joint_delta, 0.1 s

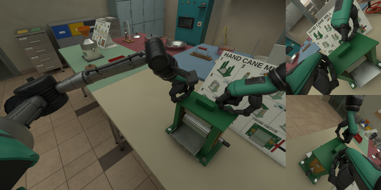R joints 80 44 -64 97 100 -75 -35, 495 -82 994, -1 0 -100, 12 99 0, 4, tips 18 34 106, 18 61 108, 7 44 65, -10 40 59, -21 40 53. L joints 77 47 -63 116 63 -75 32, 496 77 994, 0 0 -100, -84 54 0, 3, tips 18 -34 106, 18 -62 108, 6 -43 66, -9 -40 59, -21 -40 53. Torso joints 245. Base. Head 26 33. Camera 134 39 1308, 68 36 -64, 43 -90 -5

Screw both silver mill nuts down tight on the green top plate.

R503556477616343575836496t503526481i506474480m500500498r500501499l500501499 L491493525411696546130497t503475482i506527479m500500498r500499499l500499499 B500500500
